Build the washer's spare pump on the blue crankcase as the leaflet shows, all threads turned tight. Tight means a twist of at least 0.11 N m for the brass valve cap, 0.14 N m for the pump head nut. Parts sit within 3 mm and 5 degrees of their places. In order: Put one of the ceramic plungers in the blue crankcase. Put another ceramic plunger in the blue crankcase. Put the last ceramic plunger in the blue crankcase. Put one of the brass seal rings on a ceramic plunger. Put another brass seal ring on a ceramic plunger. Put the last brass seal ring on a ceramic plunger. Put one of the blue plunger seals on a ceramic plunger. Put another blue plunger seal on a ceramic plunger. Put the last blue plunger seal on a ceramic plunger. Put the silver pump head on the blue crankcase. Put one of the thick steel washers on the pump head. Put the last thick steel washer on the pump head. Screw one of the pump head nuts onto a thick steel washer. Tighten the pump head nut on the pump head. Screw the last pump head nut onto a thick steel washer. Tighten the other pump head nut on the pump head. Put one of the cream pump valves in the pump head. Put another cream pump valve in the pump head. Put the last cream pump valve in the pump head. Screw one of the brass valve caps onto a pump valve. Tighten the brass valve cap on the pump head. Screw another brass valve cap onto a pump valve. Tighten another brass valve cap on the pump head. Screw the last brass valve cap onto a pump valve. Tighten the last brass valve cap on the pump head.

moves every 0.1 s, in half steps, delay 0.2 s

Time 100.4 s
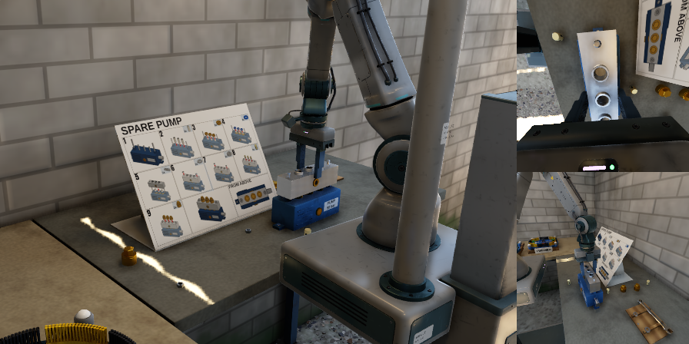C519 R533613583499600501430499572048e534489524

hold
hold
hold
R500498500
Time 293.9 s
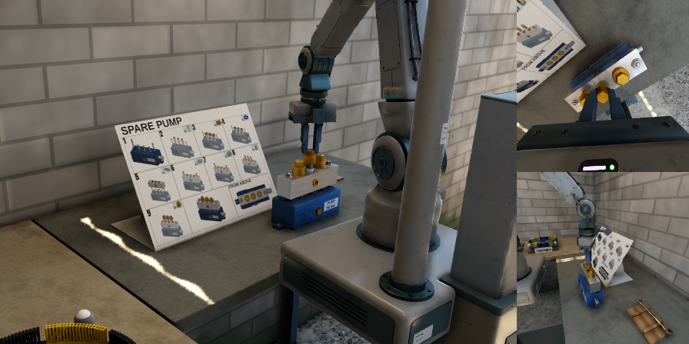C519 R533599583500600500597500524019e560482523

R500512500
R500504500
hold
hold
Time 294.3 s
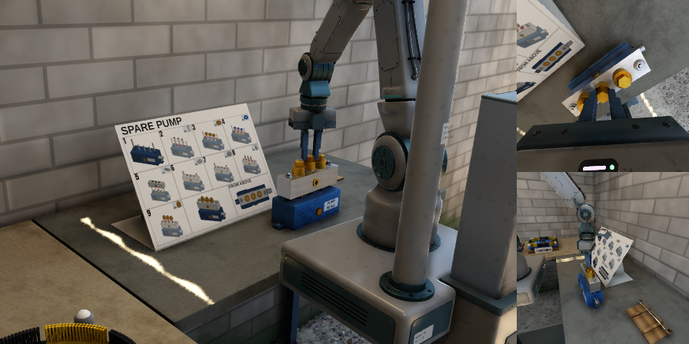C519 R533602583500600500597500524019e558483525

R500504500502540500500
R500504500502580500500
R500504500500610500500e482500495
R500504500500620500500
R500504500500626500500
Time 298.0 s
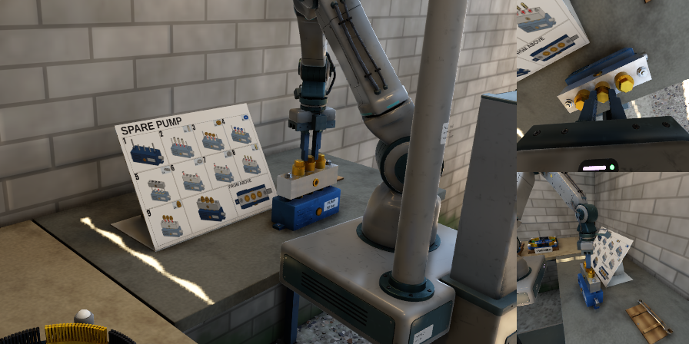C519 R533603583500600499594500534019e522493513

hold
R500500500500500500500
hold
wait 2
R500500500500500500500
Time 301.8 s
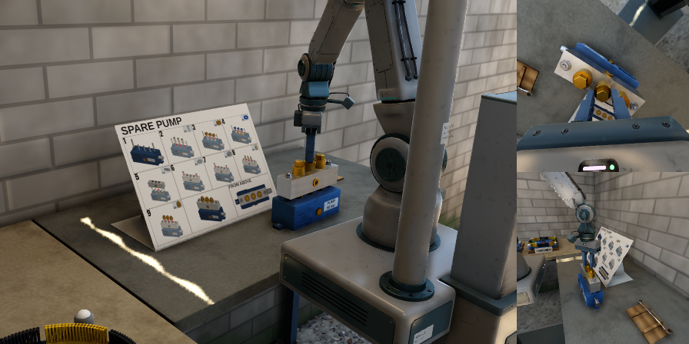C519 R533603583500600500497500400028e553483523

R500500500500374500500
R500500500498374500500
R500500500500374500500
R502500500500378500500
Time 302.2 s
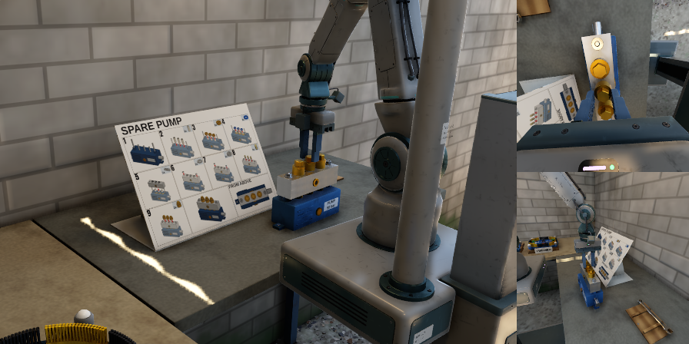C519 R533603583500600500575500433028e555483524

R500500500500390500500
R500500500500408500500
R500500500500444500500
hold
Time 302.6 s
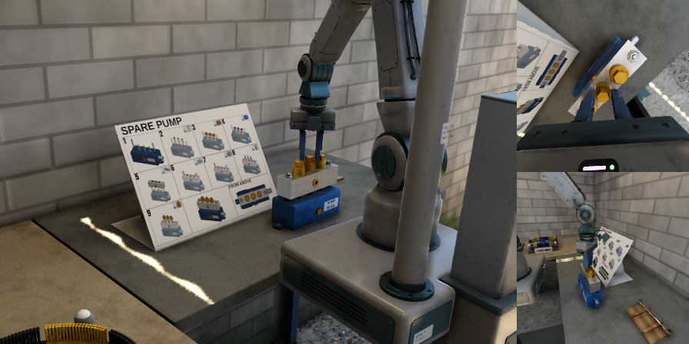C519 R533603583500600500600500507028e558483525

R500500500
hold
R500500500500500500481
hold
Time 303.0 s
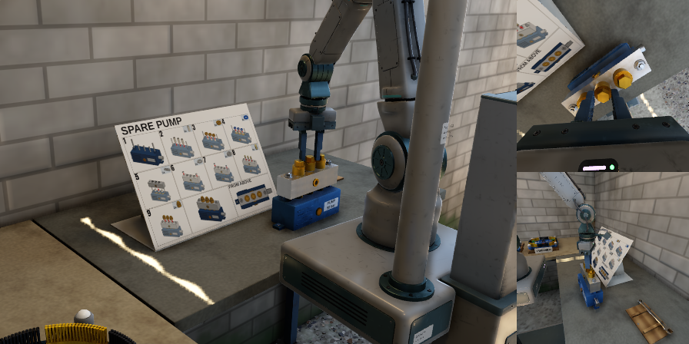C519 R533603583500600500597500524028e558483526

hold
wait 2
R498500500500526500500e492500496
R498500500500564500500
R498500500500596500500
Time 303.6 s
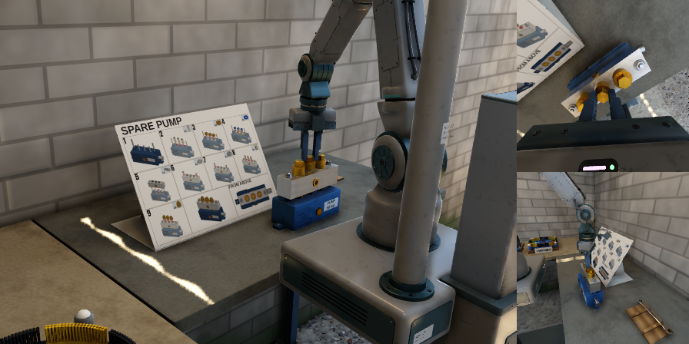C519 R533603583500600500597500524019e558483526

R498500500500614500500
R498500500500624500500
R498500500502626500500
R498500500502626500500
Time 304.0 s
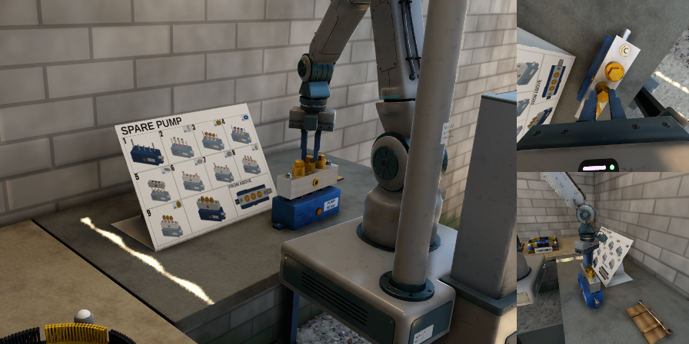C519 R533603583500600500595500468019e556483525

R498500500502626500500
R498500500502626500500
R498500500502626500500
R498500500502624502500
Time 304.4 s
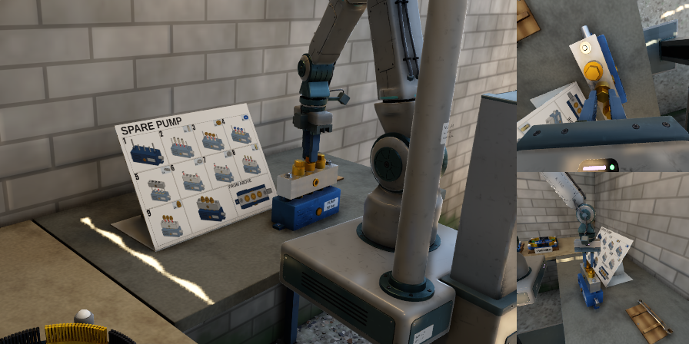C519 R533603583500600500536500407019e554483524

R498500500502626502500
R498500500502626500500e482502491
R498498500502626500500
R498498500502624500500
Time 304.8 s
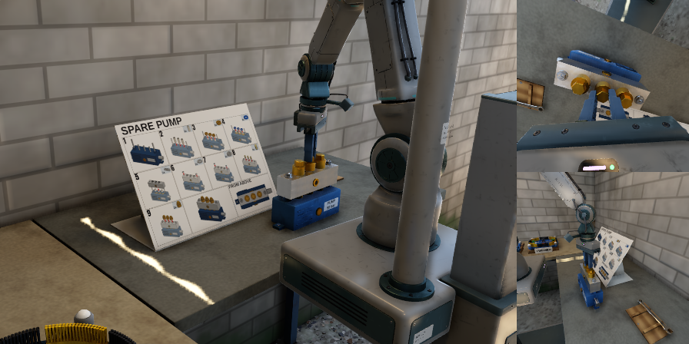C519 R533603583500600500453500412019e552483523

R498498500502626500500
R498498500502626500500
R498498500502626500500
R498498500502624500500
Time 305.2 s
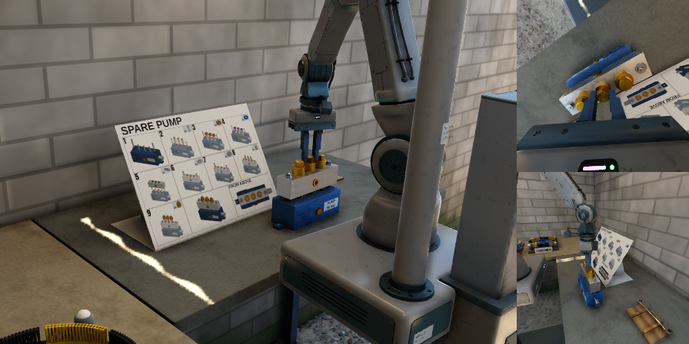C519 R533603583500600499402500478019e548484522

R498498500502624500500e473504487
R498498500502606500500
R498498500502576500500
R498498500502552500500
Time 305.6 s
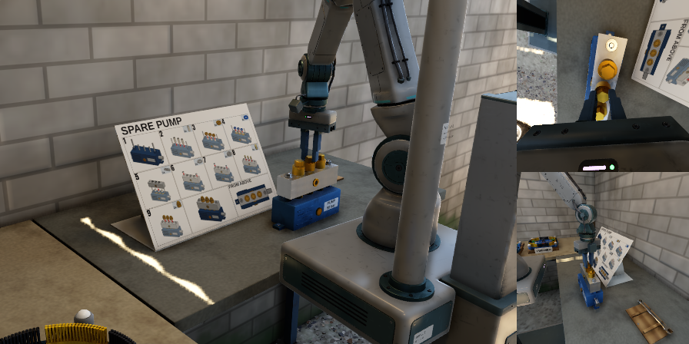C519 R533603583500600499420500560019e544484520

R498498500502542500500
R498498500502540500500
R498498500502540500500
R498498500502562500500
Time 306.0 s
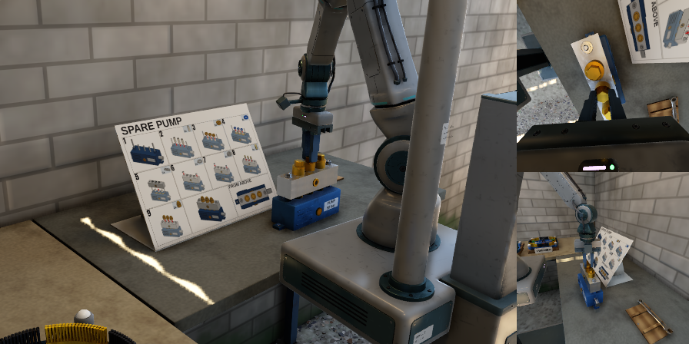C519 R533603583500600499453501588019e541485519

R498496500502592502500
R498496500502616502500
R498496500502624500500
R498496500502624500500e449518480
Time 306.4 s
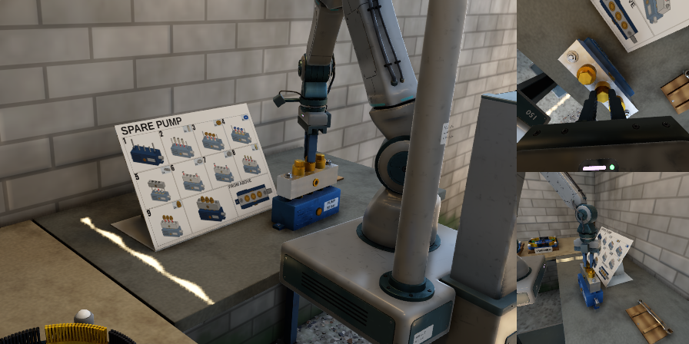C519 R533603583500600499494501600019e538486518

R498496500502624500500
R498496500502618500500
R498496500504606500500
R498496500504574500500
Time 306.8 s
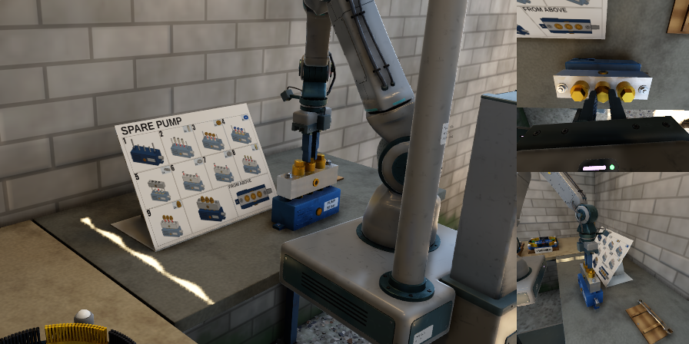C519 R533604583500600499571501570019e529490515

R498494500502536500500
hold
hold
R500500500500500500500
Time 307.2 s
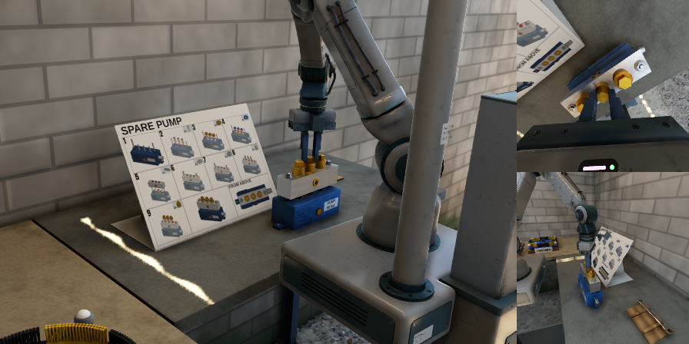C519 R533604583500600500597500524019e521493513

hold
hold
hold
R500500500500500500500
hold
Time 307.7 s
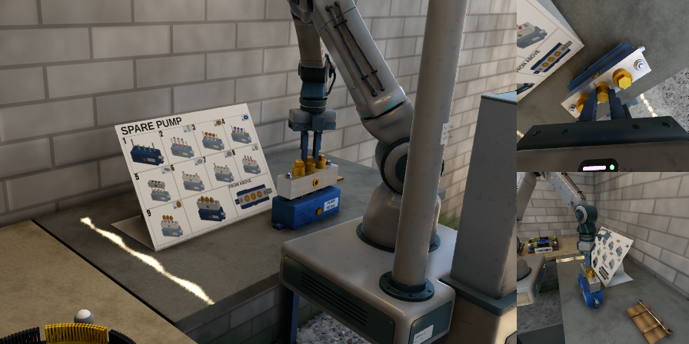C519 R533604583500600500597500523019e521493513

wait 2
R500500500500500500510
R500500500500500500509
R500500500500498500500
R500498500500470500500
R498496500500432500500
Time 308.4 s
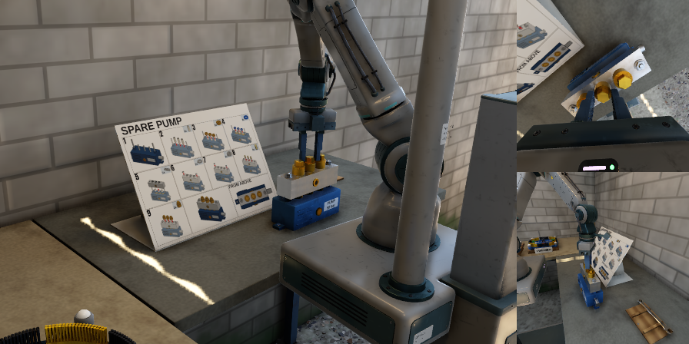C519 R533604583500600500597500523028e521494513

R500496500500400500500
R500498500498384500500
R500500500498378498500
R500500500500376498500
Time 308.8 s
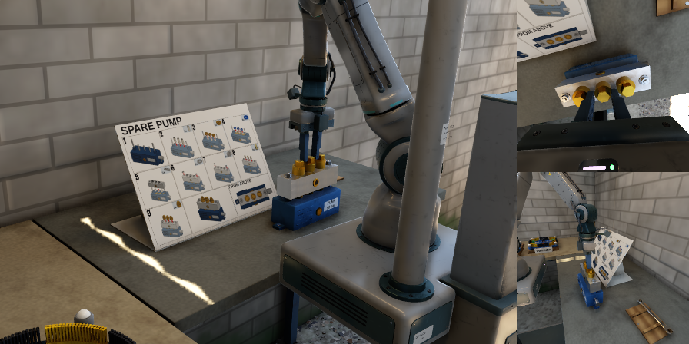C519 R533603583500600500575500566028e527490514

R500500500500376500500
R502500500498374500500
R502500500498374500500
R500500500498374500500
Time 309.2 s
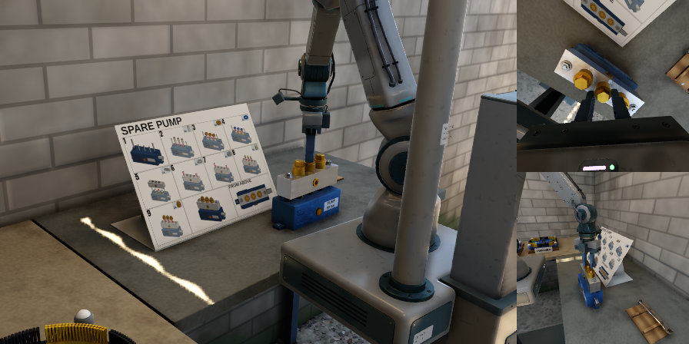C519 R533603583500600500499500600028e537486517

R500500500500376500500
R500500500500376500500
R500500500498376500500
R500500500498374498500
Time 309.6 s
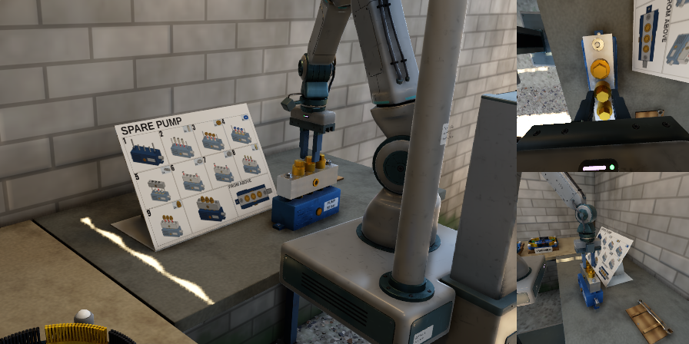C519 R533603583500600500423500564028e544485520

R500502500500374498500
R500500500500374500500e512498503
R500500500498376500500
R500500500498376500500
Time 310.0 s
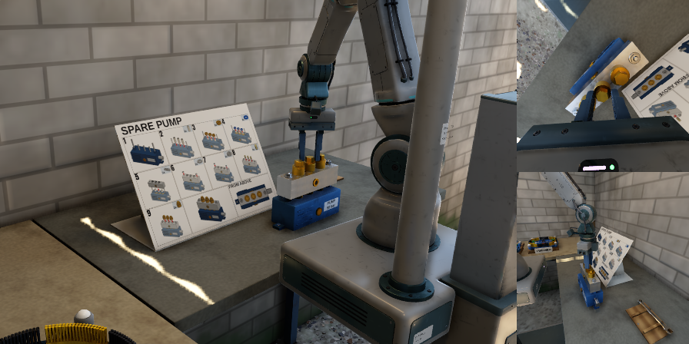C519 R533603583500600500401500483028e548484521

R500500500500374500500
R502500500500374500500
R500500500500374500500
R498500500498376500500
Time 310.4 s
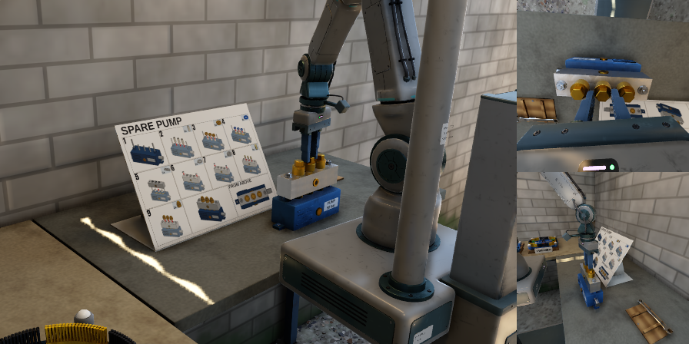C519 R533603583500600500449500414028e551483523

R500500500500374500500
R502500500500374500500
R500500500500374500500
R500500500500376500500
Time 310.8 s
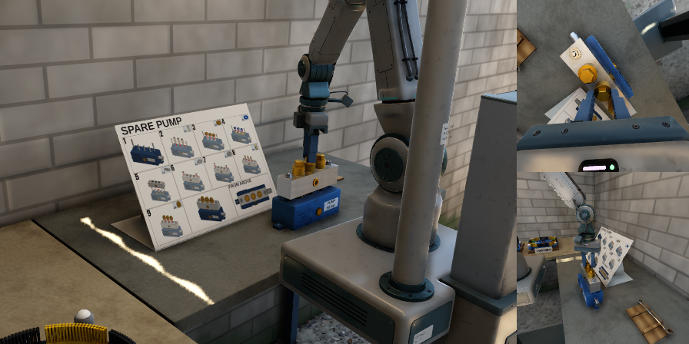C519 R533603583500600500532500405028e554483524

R500500500500376500500
R500500500500374500500
R500500500500382500500
R500500500500396500500
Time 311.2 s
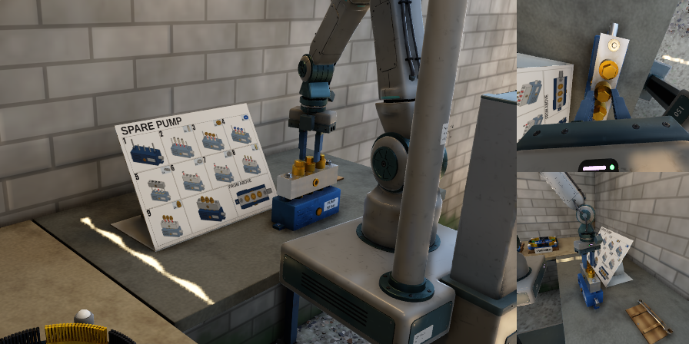C519 R533603583500600500593500462028e557483525

R500500498500430500500e498500500
R500500498500468500500
hold
R500500500500500500500
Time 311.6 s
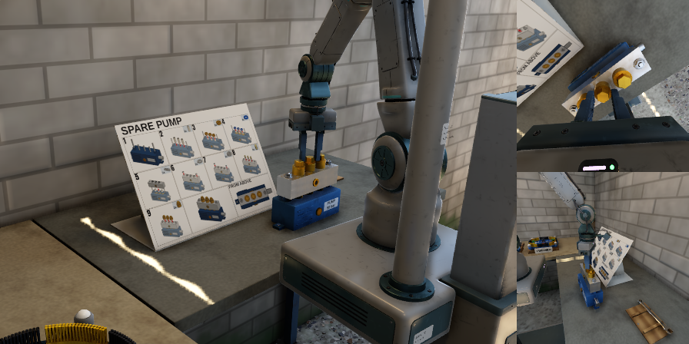C519 R533603583500600500597500523028e558483526

hold
R500500500500500500481
hold
hold
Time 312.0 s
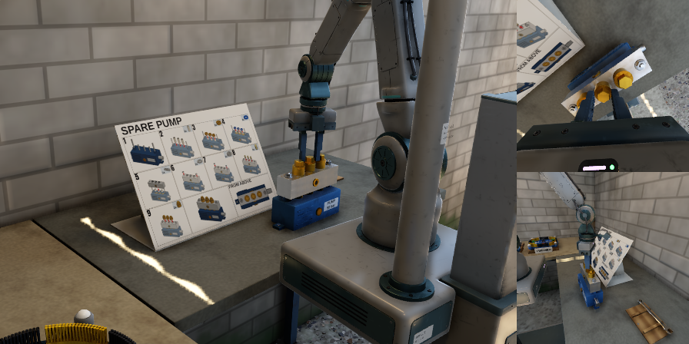C519 R533603583500600500597500523028e558483525

hold
R498500500500512500500
R498500500500548500500
R498500500500586500500
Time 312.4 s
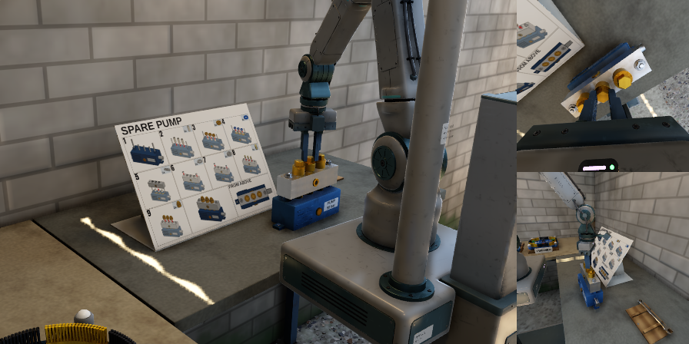C519 R533603583500600500597500523019e558483525

R500500500500612500500
R500500500500624500500
R500500500500628500500
R500500500500628500500
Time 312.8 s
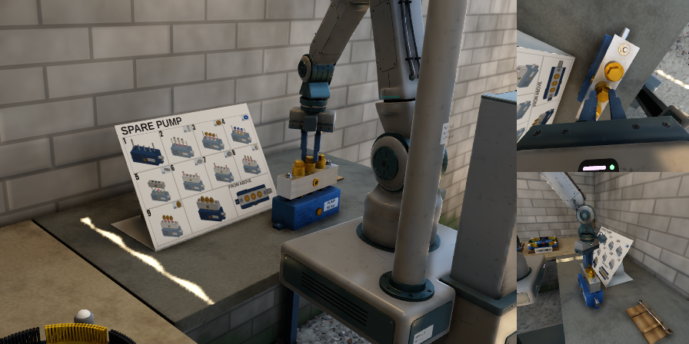C519 R533603583500600500593500464019e556483525

R500500500500628500500
R500500500502630500500
R500500500502628500500
R500500500502628500500
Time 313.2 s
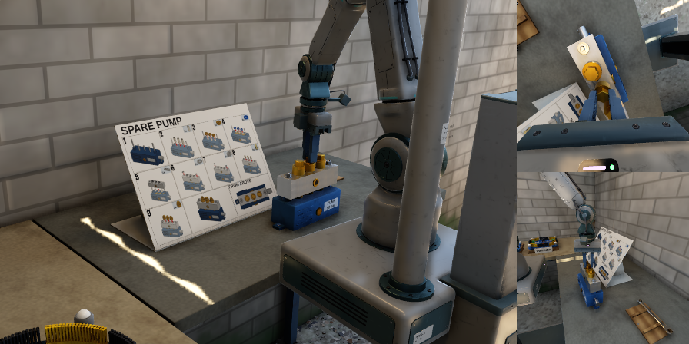C519 R533603583500600500532500405019e554483524

R500500500502628500500
R500500500502628500500
R500498500502628500500
R498498500502628500500
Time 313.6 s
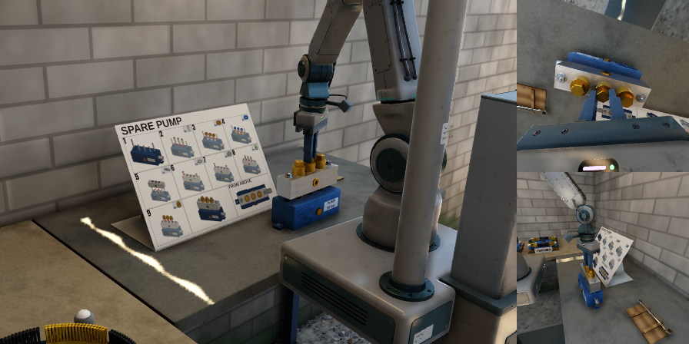C519 R533603583500600500447500415019e552483523

R498498500502628500500e477502489
R498498500502628500500
R498498500502628500500
R500498500502628500500
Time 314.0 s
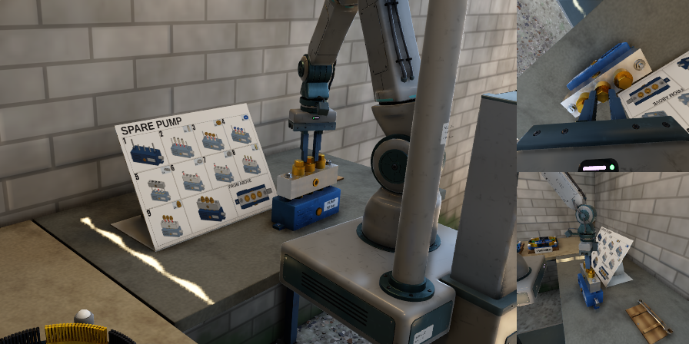C519 R533604583500600499401500487019e549484522

R500498500502628500500
R498498500502628500500
R498498500502628500500
R498498500502628500500
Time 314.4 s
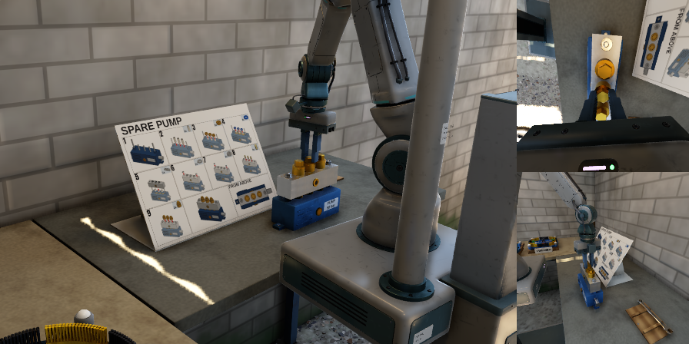C519 R533604583500600499427500568019e544485520

R498496500502628500500
R498496500502626500500e459512482
R498496500502620500500
R498496500504608500500
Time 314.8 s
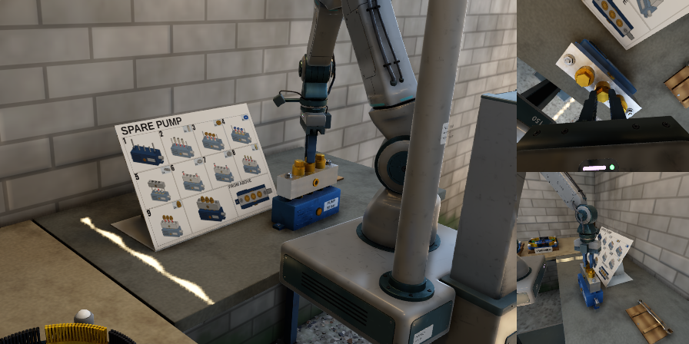C519 R533604583500600499506501600019e538486518

R498496500504588500500
R498496500502570500500
R498496500502556500500
R498496500502550500500
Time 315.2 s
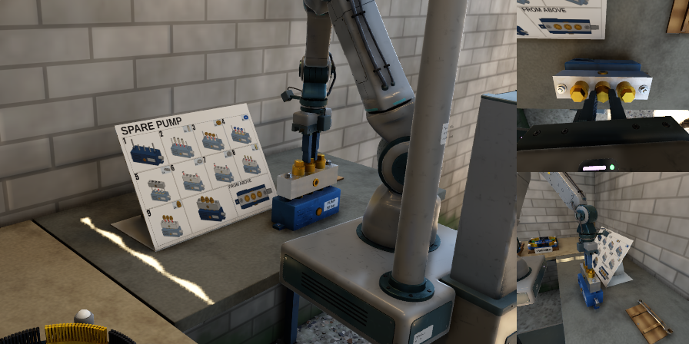C519 R533604583500600500568500573019e530489515

R498496500502548500500
R498494500500550500500
R498494500502550500500
R498494500502544500500
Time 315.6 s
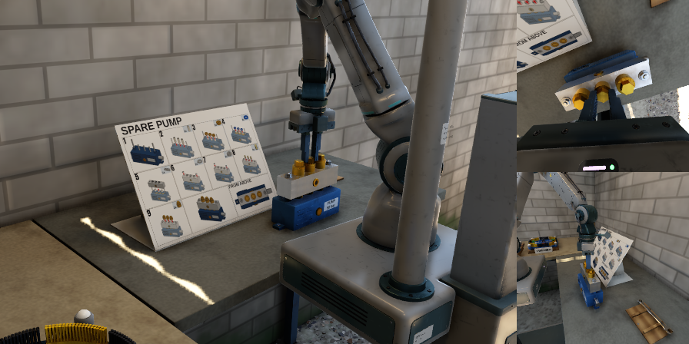C519 R533604583500600500590500545019e525491514

R498494500500528500500
hold
hold
R500500500500500500500
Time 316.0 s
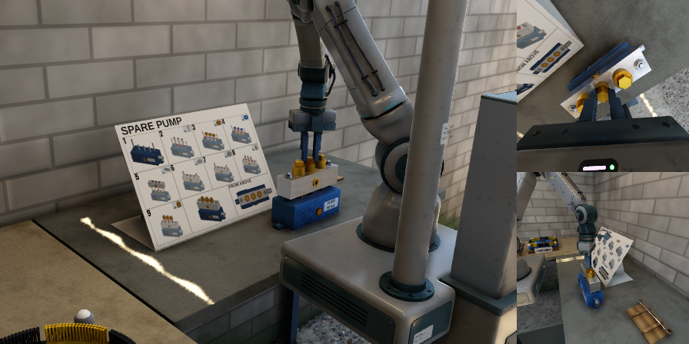C519 R533604583500600499598500522019e521493513

hold
hold
hold
hold
R500500498500500500511
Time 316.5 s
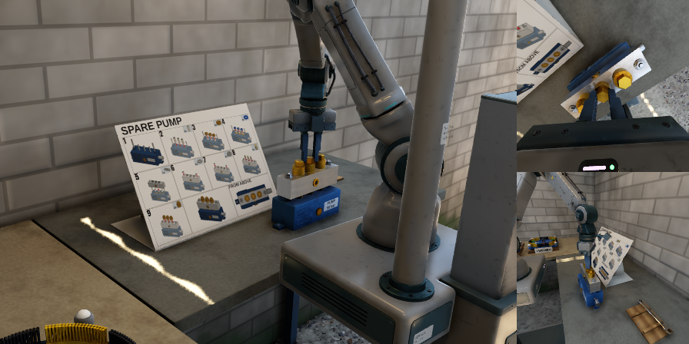C519 R533604583500600499598500521019e521494513

hold
hold
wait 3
R498478502
R498454502
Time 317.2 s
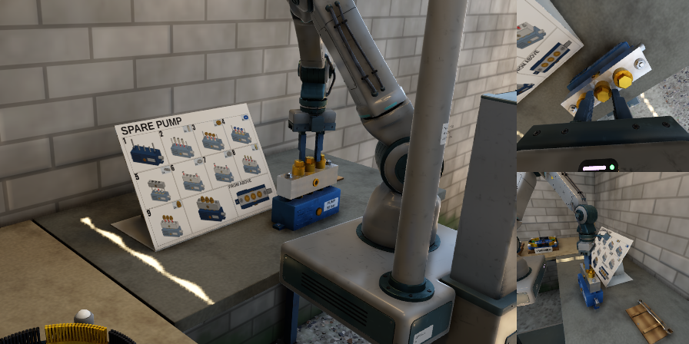C519 R533604582500600499598500521030e521493513

R498424500
R500406498502502500520e508490448
R500400498e484506447
R498410498500500500500e478510457
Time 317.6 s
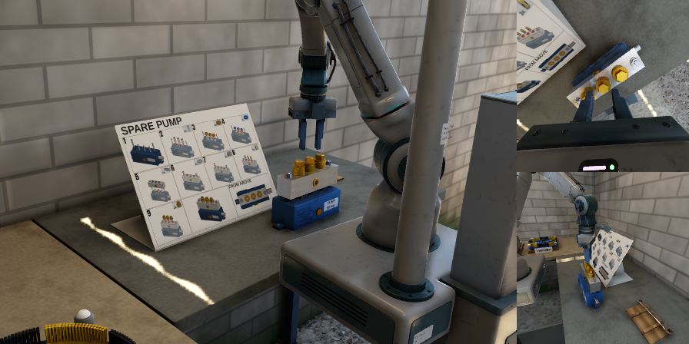C519 R533594583500600500598500521030e524491509

R498432500e491504474
R502454500e501498486
R502478500
hold
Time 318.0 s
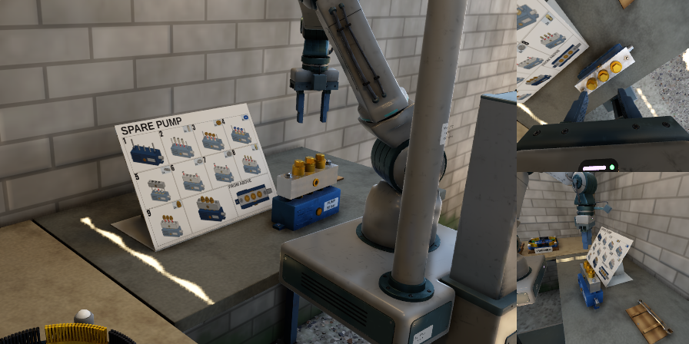C519 R533578583500600500598500521050e522492500

hold
hold
hold
hold
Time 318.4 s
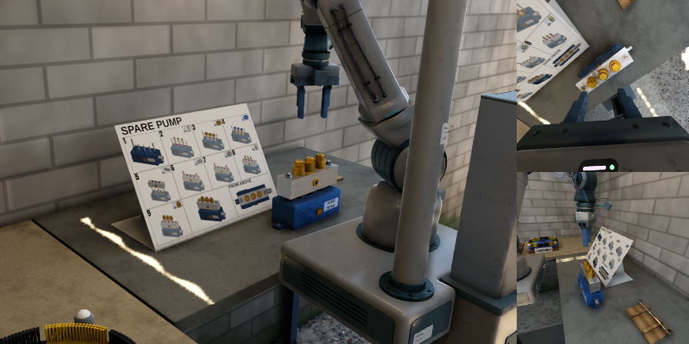C519 R533576583500600500598500521050e522491499

hold
hold
hold
hold
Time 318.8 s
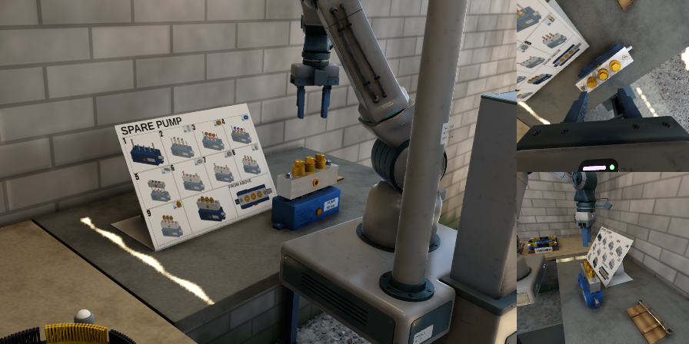C519 R533576583500600500598500521050e522491499

hold
hold
